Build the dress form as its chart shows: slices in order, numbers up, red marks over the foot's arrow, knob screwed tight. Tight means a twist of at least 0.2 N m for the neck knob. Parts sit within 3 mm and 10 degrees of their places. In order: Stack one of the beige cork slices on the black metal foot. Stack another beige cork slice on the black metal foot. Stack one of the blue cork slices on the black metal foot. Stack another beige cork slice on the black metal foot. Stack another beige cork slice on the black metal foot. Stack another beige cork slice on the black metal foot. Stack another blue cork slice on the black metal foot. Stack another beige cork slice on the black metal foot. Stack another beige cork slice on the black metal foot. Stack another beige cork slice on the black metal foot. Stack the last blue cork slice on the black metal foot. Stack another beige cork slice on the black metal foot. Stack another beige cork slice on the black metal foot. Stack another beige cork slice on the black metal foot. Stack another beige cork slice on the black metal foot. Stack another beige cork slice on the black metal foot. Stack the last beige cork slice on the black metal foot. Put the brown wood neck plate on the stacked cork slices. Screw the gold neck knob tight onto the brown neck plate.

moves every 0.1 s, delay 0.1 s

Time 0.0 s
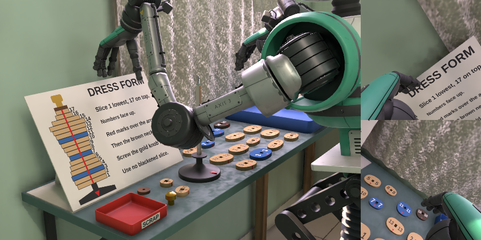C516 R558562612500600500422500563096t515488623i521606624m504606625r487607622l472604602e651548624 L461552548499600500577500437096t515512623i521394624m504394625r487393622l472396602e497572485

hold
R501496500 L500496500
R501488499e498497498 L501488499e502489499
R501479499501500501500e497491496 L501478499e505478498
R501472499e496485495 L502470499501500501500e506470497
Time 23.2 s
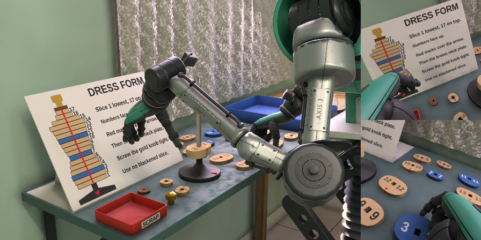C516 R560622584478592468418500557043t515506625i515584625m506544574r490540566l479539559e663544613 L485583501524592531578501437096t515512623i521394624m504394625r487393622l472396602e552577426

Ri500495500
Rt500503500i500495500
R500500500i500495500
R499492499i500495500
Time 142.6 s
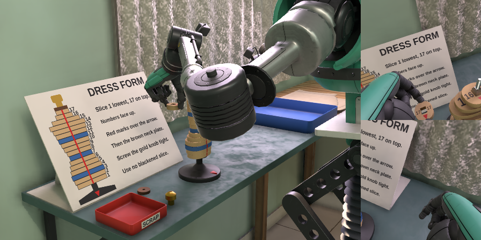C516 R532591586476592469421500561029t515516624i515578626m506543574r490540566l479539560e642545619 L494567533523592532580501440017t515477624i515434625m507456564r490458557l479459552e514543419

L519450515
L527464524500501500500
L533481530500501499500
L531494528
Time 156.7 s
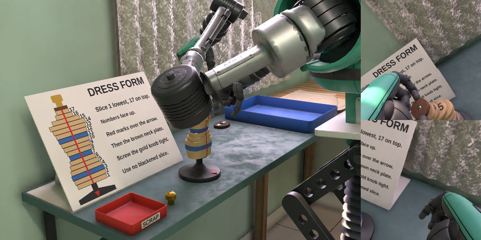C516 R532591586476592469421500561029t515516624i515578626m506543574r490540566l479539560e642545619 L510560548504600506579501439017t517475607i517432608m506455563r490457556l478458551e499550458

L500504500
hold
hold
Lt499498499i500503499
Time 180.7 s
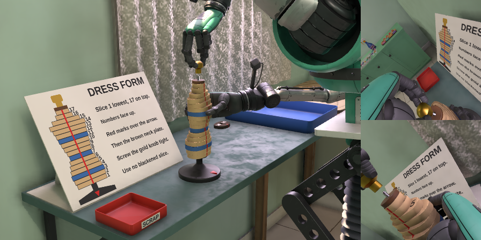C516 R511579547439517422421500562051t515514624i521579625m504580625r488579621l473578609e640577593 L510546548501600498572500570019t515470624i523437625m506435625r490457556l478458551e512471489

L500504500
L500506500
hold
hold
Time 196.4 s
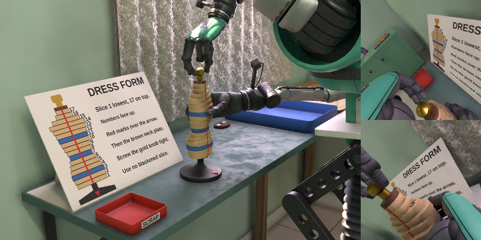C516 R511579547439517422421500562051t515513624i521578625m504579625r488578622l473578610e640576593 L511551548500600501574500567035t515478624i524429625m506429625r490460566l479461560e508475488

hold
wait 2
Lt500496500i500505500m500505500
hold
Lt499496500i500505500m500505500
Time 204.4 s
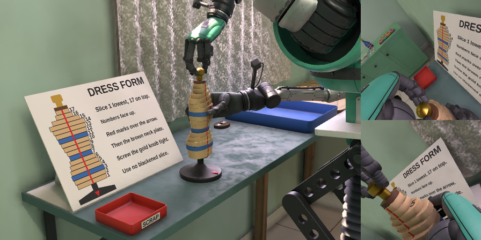C516 R511579547439517423421500562051t515513624i521578625m504579625r488578622l473578610e640576593 L511551548499600500572500569023t515473625i524437626m506434625r490460566l479461560e509475490

L502500501501540500500t501483495i498507497m500509497r500500497
L502499501501552500500t501483495i499509497m500510497l501500497e493496465
L502499500501559500500t501483495i498510497m500511496r500500497
L503499500500561500500t501481494i498511497m499512496r500500497l501499497e488505446
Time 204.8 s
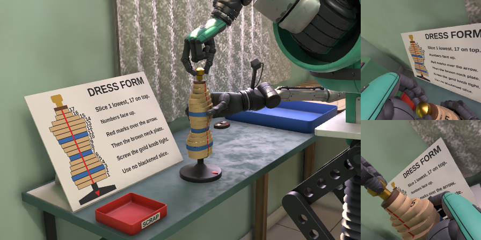C516 R511579547439517423421500562051t516513624i521578625m504579625r488578622l473578610e640577593 L511551548500600500600500508019t516470624i524436625m506435626r490460563l479461557e506474476

L503499499500561500500r500500497
L503499499501561501500r500500497l500500498e488523437
L502499498501559500500m500512495r500500497l500500498
L502499498501557500500e494532446
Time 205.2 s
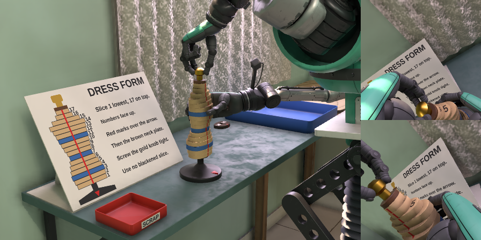C516 R511579547439517423421500562051t515512624i521578625m504579625r488578622l473578610e640577593 L512551548499600499574500432019t516469624i523436625m505435626r490460559l479460554e501482453

L501499498501554500500r500499498l500499498
L500499498501551500500
L500499499501548499500
L500499499501547499500r499499499l500499499e493530492
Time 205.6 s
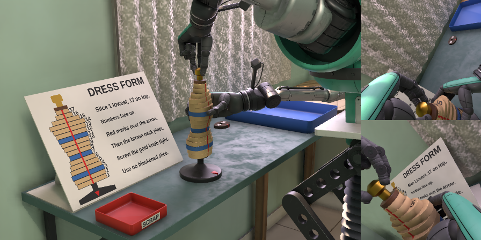C516 R511579547439517423421500562051t515512624i521578625m504579625r488578622l473578610e640576593 L512551547499600500520500402019t516470624i523436625m505435626r490460558l479460552e500491442

L499499499500548500500e489534504
L498499499500550500500e486537514
L499499499500555499500t500482493r500499499
L499499499500558499500
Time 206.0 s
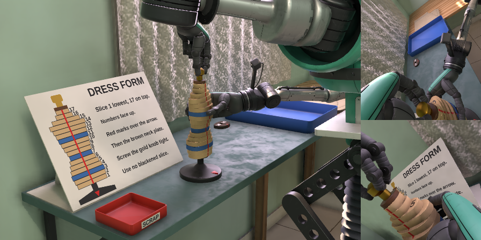C516 R511579547439517423421500562051t515512624i521578625m504579625r488578622l473578610e640576593 L511551547498600500454499411019t516470624i523436625m506435626r490459557l478459551e496503442

L498499500500561499500
L499499500500561500500e492505554
L499499500500561500500
L500499500499557501500e501496552
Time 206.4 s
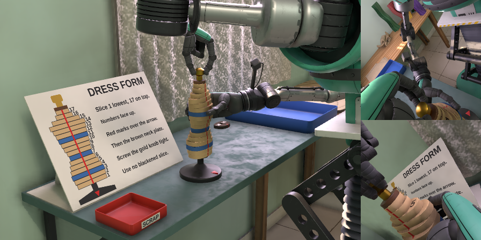C516 R511579547439517423421500562051t515512624i521578625m504579625r488578622l473578610e640577593 L511551547500600501403500474019t515470624i523437625m505435626r490458556l478459551e492509459

L500499500499549500500e504493546
L500499500499536500500
L500499500500519500500
L500499500500506501500
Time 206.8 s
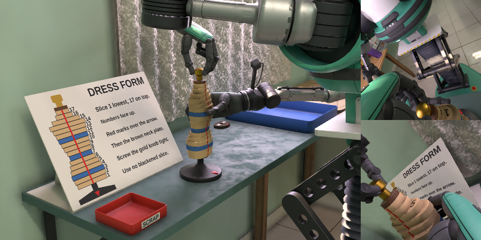C516 R511579547439517423421500562051t515513624i521578625m504579625r488578622l473578610e640577593 L511551548500600500406500534019t515471624i523437625m505436625r490458556l478459551e493508477

hold
hold
L500499500500499500500t500488497i500506498m500506498r500499500
L500499499500497500500t500498500i500501500m500501500r500499500
L500499499500495500500t500501500i500499500m500499500r500501500
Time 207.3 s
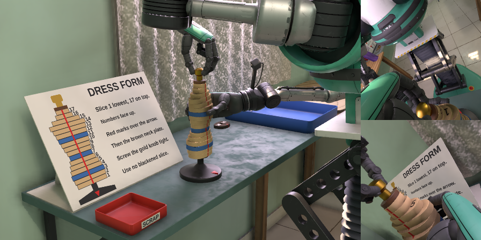C516 R511579547439517423421500562051t515513624i521578625m504579625r488578622l473578610e640577593 L511551548500600500406500535019t515471624i523437625m505436625r490458556l478459551e493508478

L500499500500491500500t500501500i499498500m500499500r500501500
L501499500500480500500t500501500i500498500m500498500e498498484
L501499500500468500500t500502500i500497500m500498500
L501499500500455500500t500505500i500493500m500495500r500501502l500501501e498496460
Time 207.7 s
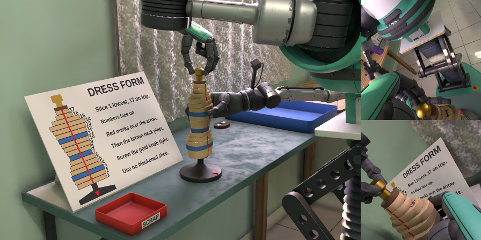C516 R511579547439517423421500562051t515512624i521578625m504579625r488578622l473578610e640577593 L511551548500600500402500521024t515473624i523435625m505434626r490459556l478459551e492508475

L500500500500446500500t500505500i500494500r500501504l501503503
L500500500501441500500t500503500m501497499l500502505
L500499499501441500500r500500506e507495447
L501499499501442500500l500500502
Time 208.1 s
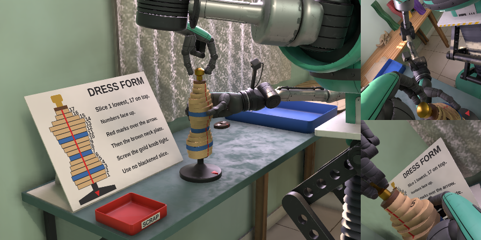C516 R511579547439517423421500562051t515513624i521578625m504579625r488578622l473578610e640577593 L511551548499600500411499454034t515478624i523429626m506429626r490460560l479461554e492507457

L501499500501443500500r500500504l501500502
L502500501501445499500e511488471
L501500501501448499500r500500502l500500502
L501500501501450500500l500500502
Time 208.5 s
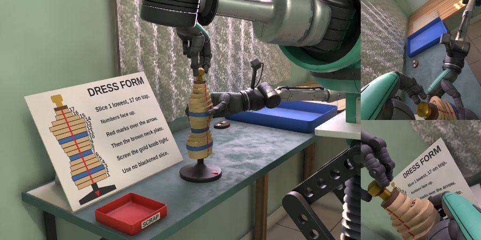C516 R511579547439517423421500562051t515513624i521578625m504579625r488578622l473578610e640577593 L511551548500600500478500402035t515478624i523428626m506429625r490460565l479461558e497501441

L501499501501451501500
L501499501500450501500
L500500501500446500500e497478530
L500500501500443500500
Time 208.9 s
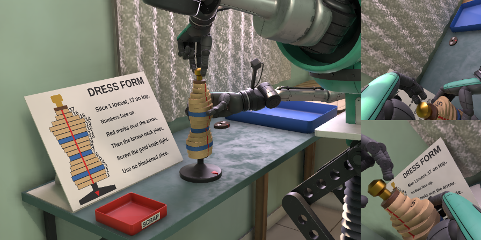C516 R511579547439517423421500562051t515513624i521578625m504579625r488578622l473578610e640577593 L512551548500600500536500407035t515478624i523428626m506429625r490460566l479461559e497498443

L499500501499441501500e500471556
L499500501499440501500
L499500501499440500500e508478563
L499499501499440500500
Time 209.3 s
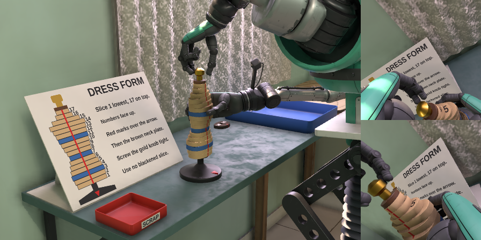C516 R511579547439517423421500562051t515513624i521578625m504579625r488578622l473578610e640577593 L511551548500600501592500461035t515478624i523428626m506429625r490460566l479461559e497488462

L500499500498440500500e517483556
L500500500498443500500e526474549
L500500500498451500500e529471538
L500499500498462500500e524478527
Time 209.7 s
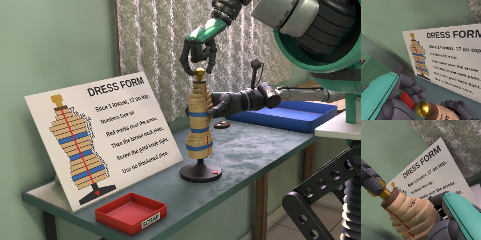C516 R511579547439517423421500562051t515513624i521578625m504579625r488578621l473578610e640577593 L511551548500600501592499540035t515478624i523428626m506429625r490460566l479461559e503480483

L500500500499478500500
hold
hold
hold
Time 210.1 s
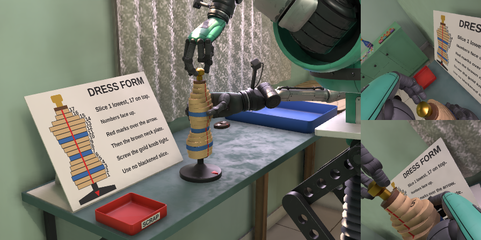C516 R511579547439517422421500562051t515513624i521578625m504579625r488578622l473578610e640577593 L511551548499600501572500570035t515478624i523428626m506429625r490460566l479461559e509475490

Li500501500
Lt500495500i500505500m500504500
hold
Li500506500m500504500
